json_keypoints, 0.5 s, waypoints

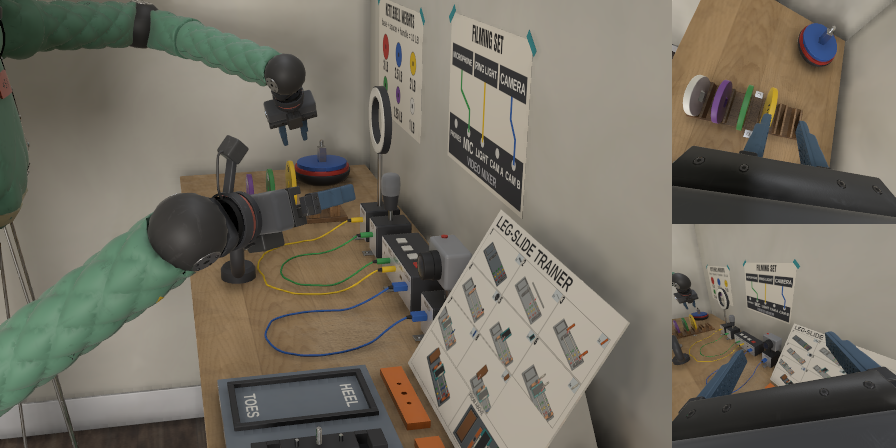R 563 -586 372, 83 56 -7, 55 -77 31, 110. L 763 350 214, 21 54 -81, 98 -6 21, 36. Base. Camera 291 -1665 738, 26 91 -34, 96 -28 -1
{"right": {"points": [464.0, -653.2, 381.2, 527.3, -535.9, 352.0, 598.9, -636.4, 392.8]}, "left": {"points": [737.8, 284.8, 311.1, 789.9, 348.4, 219.4, 735.5, 351.9, 207.8]}, "base": [0.0, 0.0, 0.000]}

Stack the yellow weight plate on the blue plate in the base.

{"right": {"points": [463.8, -652.8, 381.2, 527.2, -535.4, 352.0, 598.8, -636.0, 392.8]}, "left": {"points": [748.9, 265.4, 259.4, 783.5, 331.0, 161.0, 728.0, 336.0, 160.6]}, "base": [-0.1, 0.0, 0.000]}
